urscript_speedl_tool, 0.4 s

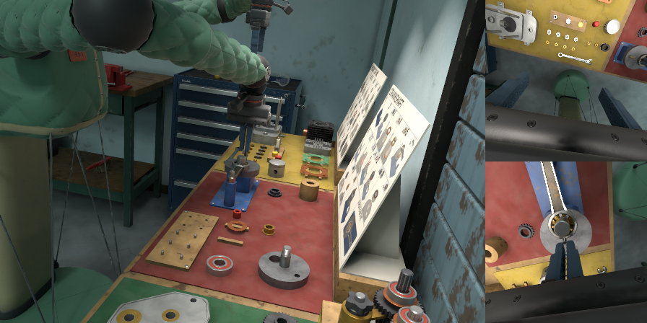R 43 353 1077, 0 100 0, -98 0 22, 4. L 59 113 1376, 0 100 0, -20 0 -98, 110. Base. Camera 475, 4 35 94, 99 -11 0

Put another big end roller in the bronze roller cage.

speedl(in_tool([0.002, 0.000, 0.023, 0.00, 0.00, 0.00]), a=5) # right
rq_move(254) # right
speedl(in_tool([0.000, 0.000, 0.000, 0.00, 0.00, 0.00]), a=5) # left
rq_move(0) # left
set_base([0.000, 0.000, 0.000])
